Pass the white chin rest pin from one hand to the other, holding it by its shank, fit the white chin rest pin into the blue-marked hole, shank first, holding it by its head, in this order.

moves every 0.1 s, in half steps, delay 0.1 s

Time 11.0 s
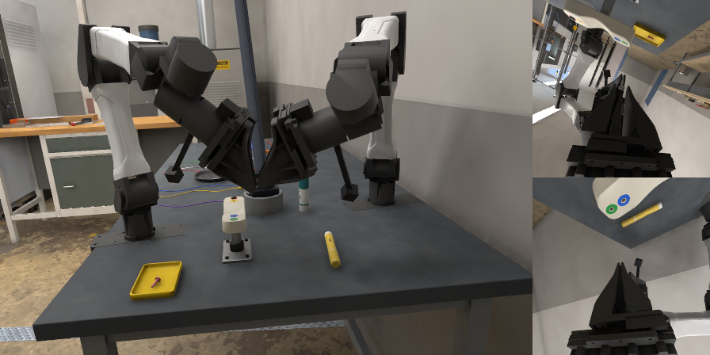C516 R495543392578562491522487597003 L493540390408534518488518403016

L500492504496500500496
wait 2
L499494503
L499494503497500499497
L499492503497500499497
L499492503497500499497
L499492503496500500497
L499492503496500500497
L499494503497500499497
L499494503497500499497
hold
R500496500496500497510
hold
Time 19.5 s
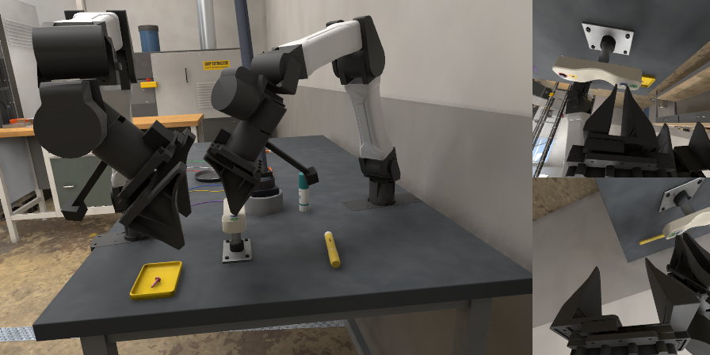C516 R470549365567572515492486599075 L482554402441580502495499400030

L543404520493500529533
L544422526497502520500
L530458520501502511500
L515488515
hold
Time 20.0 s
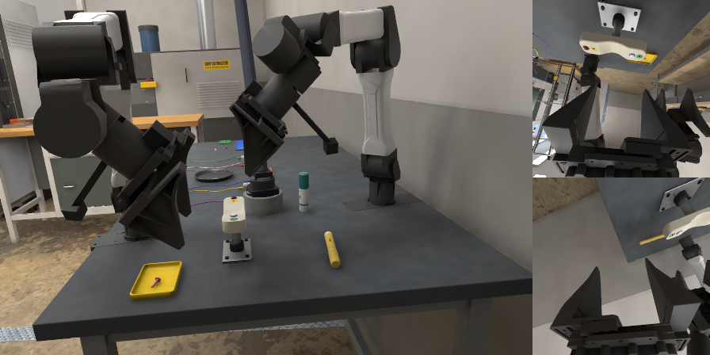C516 R470549365567572515492486599075 L489537405428570500496496400075

hold
hold
hold
hold
hold
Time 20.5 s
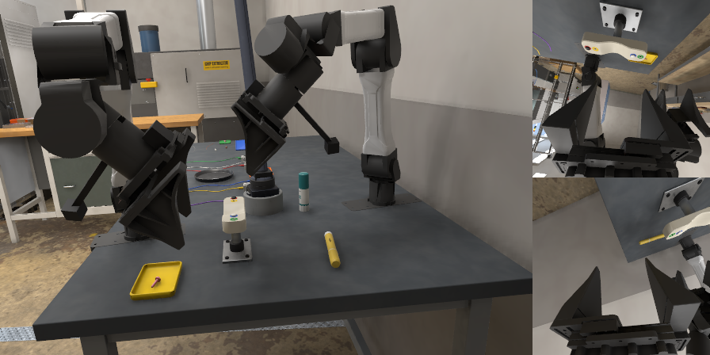C516 R470549365567572515492486599075 L489537405429570500496496400075

hold
hold
hold
hold
hold
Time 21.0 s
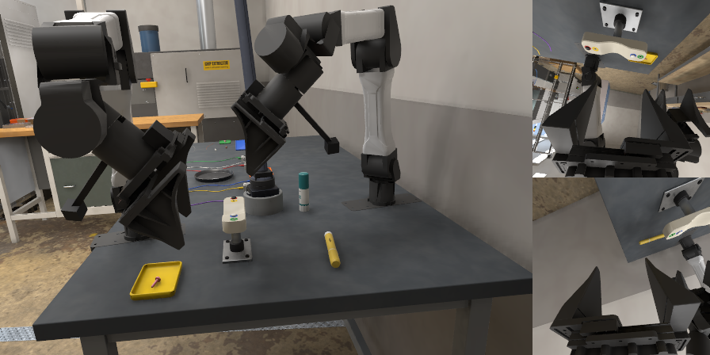C516 R470549365567572515492486599075 L489537405429570500496496400075

done
